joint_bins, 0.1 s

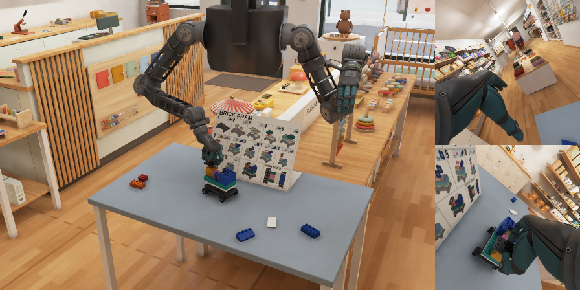R joints 6 45 -57 123 23 -49 -3, 313 -70 125, 12 -6 -99, 43 90 0, 16, tips 17 24 107, 17 66 108, 6 45 62, -10 43 55. L joints 2 26 36 135 44 -90 -4, 449 437 466, 34 -1 -94, -94 0 -34, 96, tips 15 12 123, 21 -106 124, 4 -106 125, -13 -107 122. Torso joints 524. Base. Camera 1817 449 959, -86 -28 -42, -30 95 -2

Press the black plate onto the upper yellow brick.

128 128 128 128 128 128 128 2 128 128 128 128 128 128 128 128 128 128 128 128 128 128 128 128 128 128 128 255 128 128 128 128 128 128 128 128 128 128 128 128 128 128 128 128
